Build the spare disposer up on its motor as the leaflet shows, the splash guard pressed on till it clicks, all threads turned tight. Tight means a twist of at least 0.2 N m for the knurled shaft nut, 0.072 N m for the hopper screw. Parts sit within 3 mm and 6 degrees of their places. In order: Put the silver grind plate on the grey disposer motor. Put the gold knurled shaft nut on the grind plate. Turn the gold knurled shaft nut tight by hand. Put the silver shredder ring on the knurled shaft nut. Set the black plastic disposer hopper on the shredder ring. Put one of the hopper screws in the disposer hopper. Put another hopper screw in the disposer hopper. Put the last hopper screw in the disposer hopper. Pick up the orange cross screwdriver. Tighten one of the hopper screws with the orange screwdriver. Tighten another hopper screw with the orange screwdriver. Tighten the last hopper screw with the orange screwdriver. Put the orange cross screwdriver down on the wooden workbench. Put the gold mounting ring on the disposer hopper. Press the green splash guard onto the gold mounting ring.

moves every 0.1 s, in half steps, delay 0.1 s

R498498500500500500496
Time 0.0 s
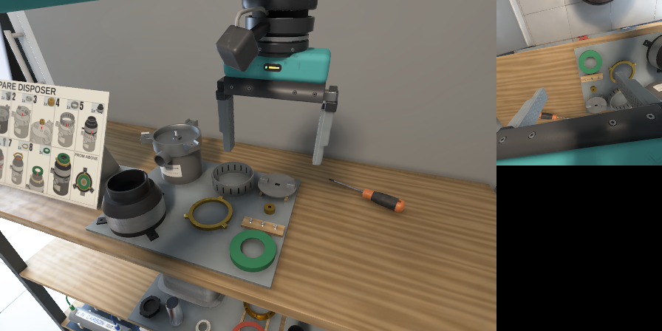C534 R508548322500600500404500527110

R502516523
R508542558
R515568594500502500500
R518582613
R519586617
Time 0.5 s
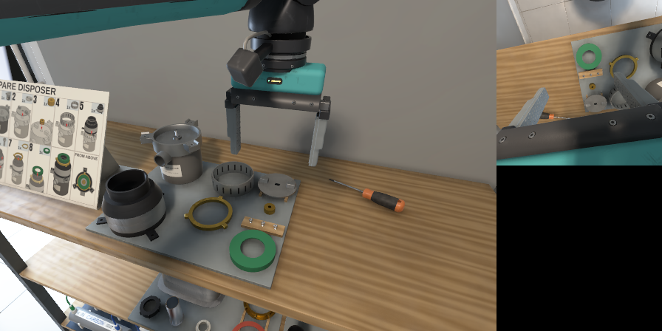C534 R510555331500600499404500527106

R517584617
R517584617502502500500
R517584617
R517586617
R519586617502502498500
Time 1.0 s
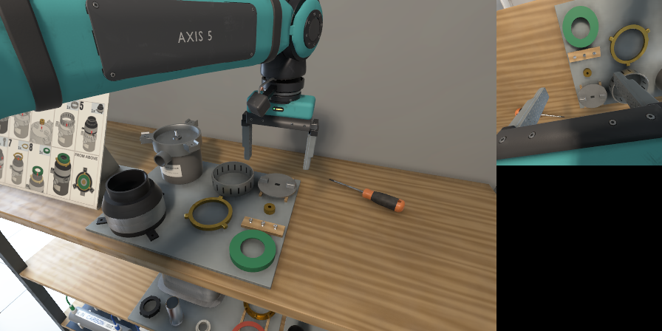C534 R514573356500600500404500529106

R519586619
R519584617500502498500
R517584617500502500500
R517584617
R513568594502502500500
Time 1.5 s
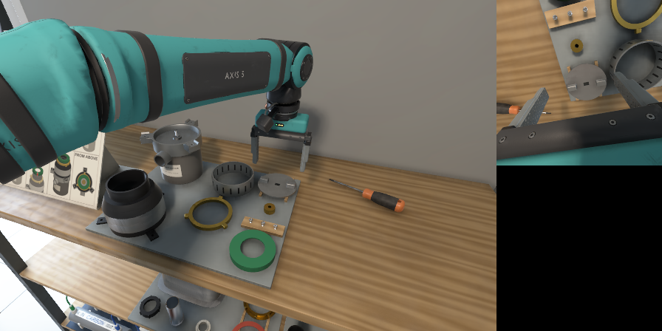C534 R519591380500600499405500530106

R508540558
hold
hold
hold
hold
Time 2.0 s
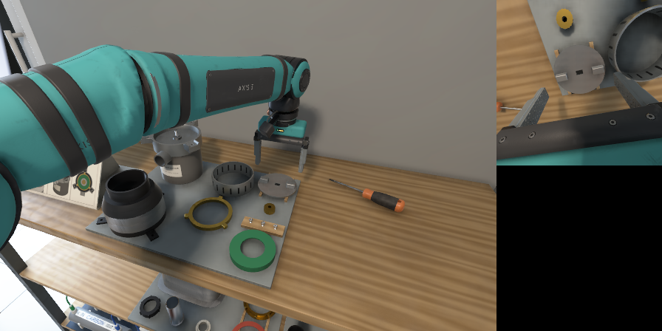C534 R520598390500600500405500531106

hold
hold
hold
R496494497
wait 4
R498520500500502500500
R498542500
